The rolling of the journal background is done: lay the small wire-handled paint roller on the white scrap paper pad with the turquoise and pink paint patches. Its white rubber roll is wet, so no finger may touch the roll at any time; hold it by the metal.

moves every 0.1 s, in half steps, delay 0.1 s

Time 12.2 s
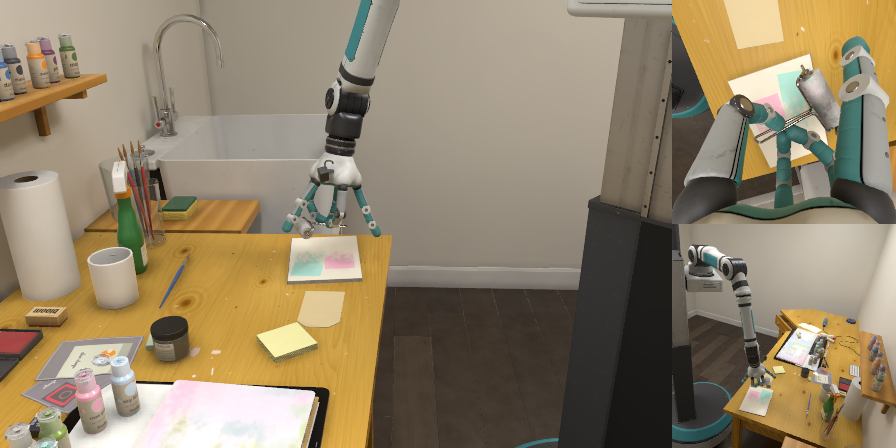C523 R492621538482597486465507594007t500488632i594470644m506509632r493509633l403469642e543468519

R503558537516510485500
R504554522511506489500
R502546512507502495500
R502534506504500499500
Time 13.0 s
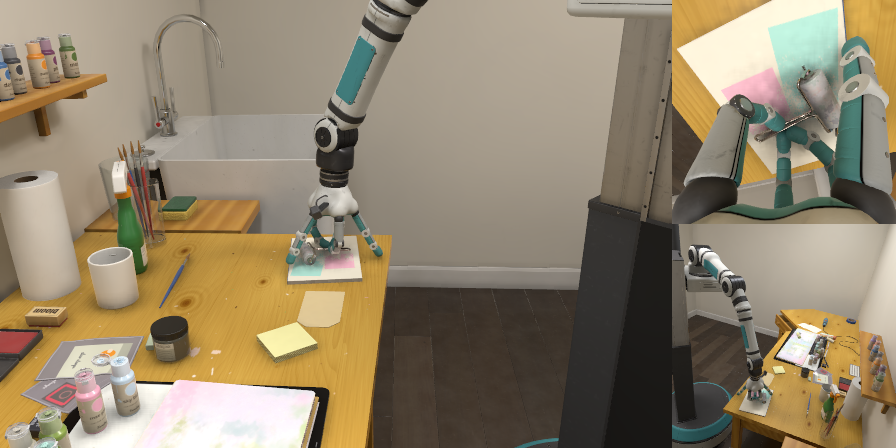C523 R492638547492600497472500596007t500488632i594470644m506509632r493510633l403469642e544490517

hold
hold
hold
R501498497
hold
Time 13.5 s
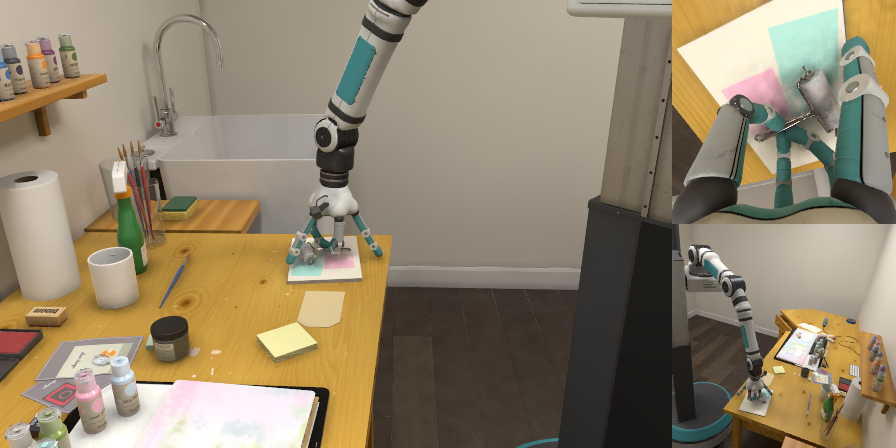C523 R492638546492600497472500596007t500488632i594470644m506509632r493510633l403469642e544490517

hold
hold
Rt500503498m497496496r501499500l499499499
R502500499t500501500m500499500r500499500l499500500
Rt500499500m500501500r500501500
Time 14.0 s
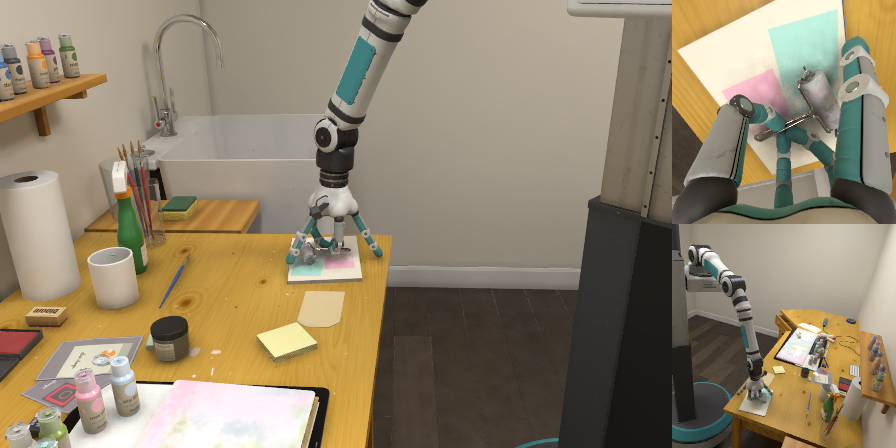C523 R492638546492600497472500596007t500488632i594470644m506509632r493510633l403469642e544490517

R502496499m501501500r499501500
R502494499t500498499
R502492499t500498500m501501500r499501500l501500501
R504484499t500495500i505498497m503504500r497504499l496498497
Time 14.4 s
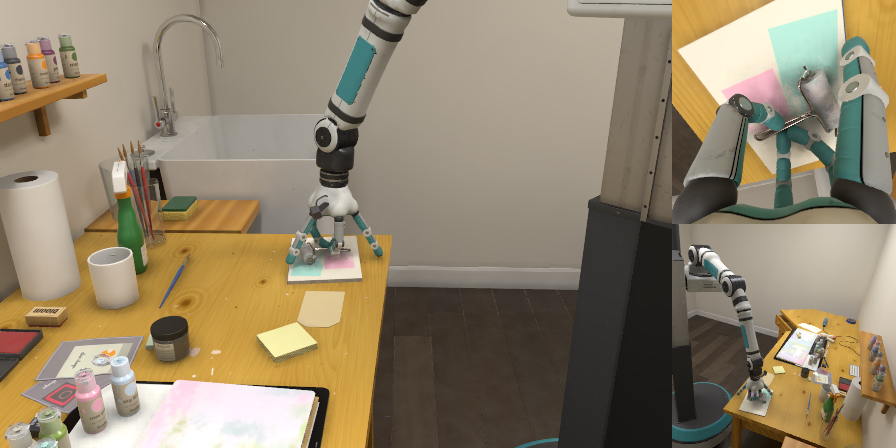C523 R492638546492600497472500596010t500487632i594470644m507510632r492511633l402469641e544490517

R507474502t500492500i510497493m505507500r496507499l491497493
R514460503t500490500i513496490m507509500r494509499l489496491
R521448505499500503500t500489500i512496490m507509500r494509500l491497493
R529436508491500510500t500489501i510497492m507510501r493509501l493498494
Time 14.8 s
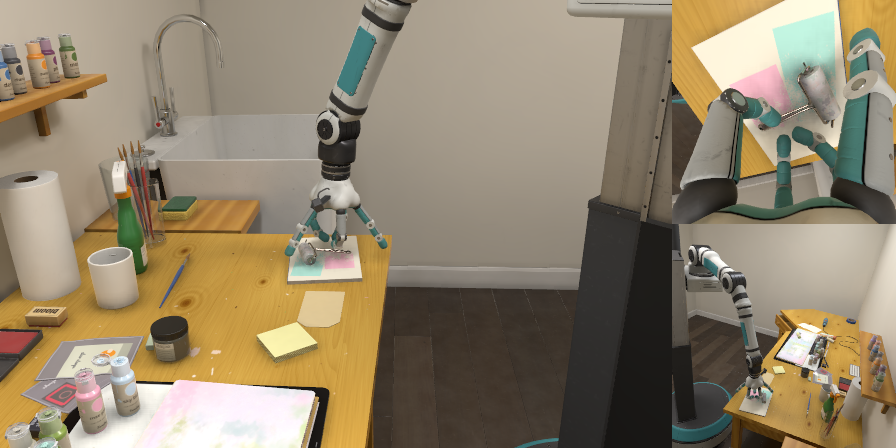C523 R494633547492600498472500596024t500479632i602467638m511516632r488516632l396466636e543483518

R538430511485500516500t500489505m507510505r493510505l495498496
R545428513482498520500t500489508i504499497m507510508r493510508
R547430512481498522500t500490509m506508509r494508509l497499497
R543436512482500522500t500494506m504505506r496505506
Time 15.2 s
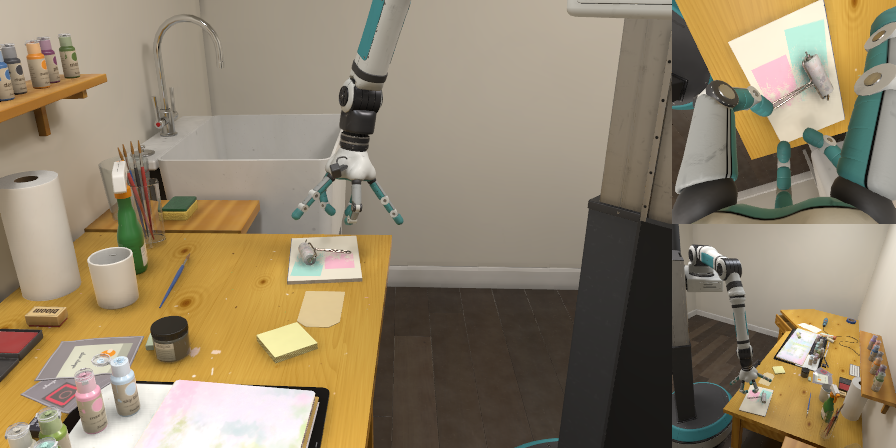C523 R501618549481598489471506596053t500465637i612464630m520528637r480528637l389464631e548466526

R538444511485500518500l499500499
R531456508488498513500
R524466506492498507500
R513482501495500504500
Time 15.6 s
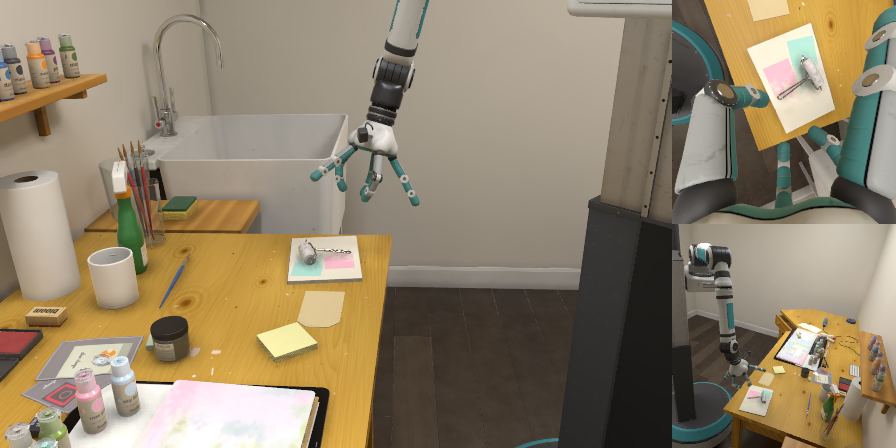C523 R509606551469592478470512594065t500459643i613464629m524533643r476533643l387463629e557456533

hold
hold
R499498498
hold
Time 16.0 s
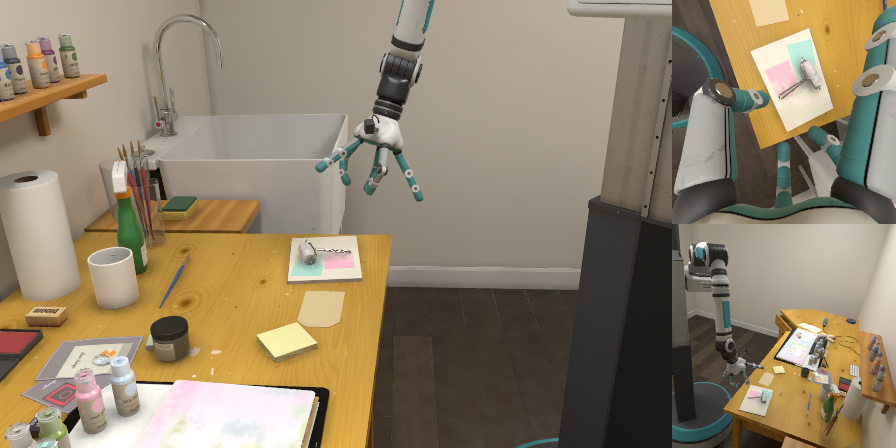C523 R510604552467591476469514594065t500459643i613464630m524533643r476533643l387463629e559454534

hold
hold
hold
hold
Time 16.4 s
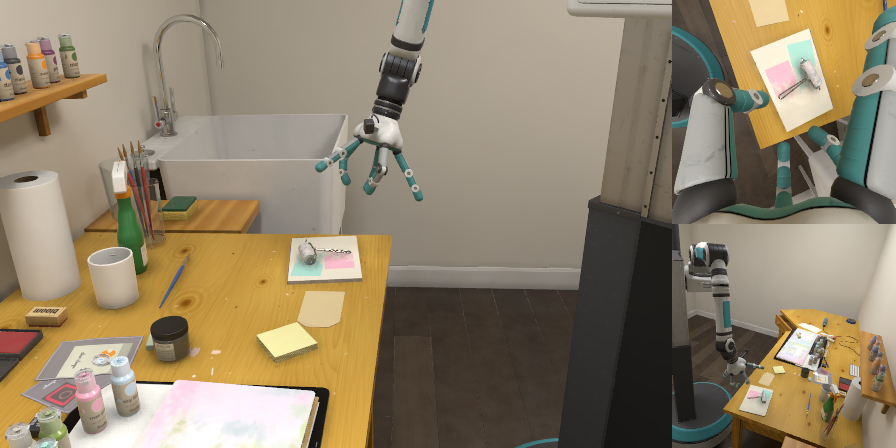C523 R510604552467591476469514594065t500459643i613464630m524533643r476533643l387463629e559454534

hold
hold
hold
hold
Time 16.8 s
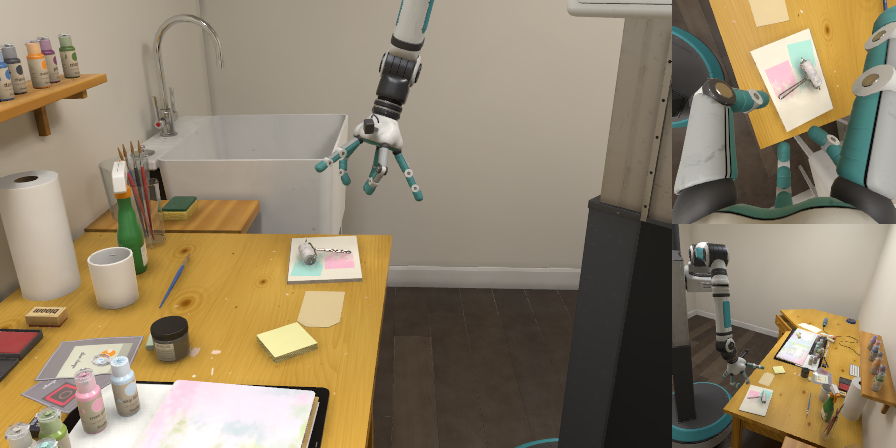C523 R510604552467591476469514594065t500459643i613464630m524533643r476533643l387463629e559454534

done
